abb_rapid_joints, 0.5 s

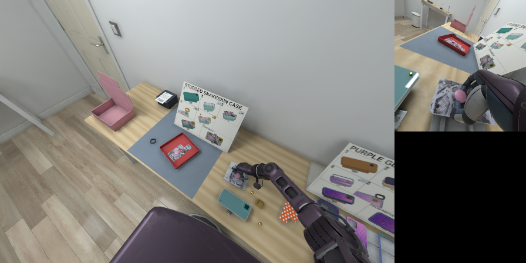R joints 43 18 -80 54 101 -43 -57, 436 7 41, -23 7 -97, 28 96 0, 11, tips 14 22 91, 15 54 92, 6 37 55, -9 35 49, -18 35 44. Torso joints 858. Base. Camera 112 40 771, 49 34 -80, 56 -83 0
MoveAbsJ [43.3,17.9,-80.2,54.2,100.5,-42.6,-56.7], vmax, fine, tool0;
g_MoveTo 10.8;
Set_thumb [14.3,22.2,90.9];
Set_index [14.5,54.4,91.8];
Set_middle [5.7,36.8,55.2];
Set_ring [-8.7,34.9,49.0];
Set_little [-18.1,34.6,44.3];
Set_torso [858.4];
Set_base [0.0,0.0,0.0];

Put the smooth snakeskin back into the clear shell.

MoveAbsJ [44.7,22.1,-82.1,63.3,96.7,-41.0,-47.9], vmax, fine, tool0;
g_MoveTo 6.9;
Set_thumb [14.3,24.1,89.9];
Set_index [15.6,50.1,90.3];
Set_middle [5.7,36.8,55.9];
Set_ring [-8.7,34.9,50.1];
Set_little [-18.1,34.5,45.4];
Set_base [-0.1,-0.1,0.0];
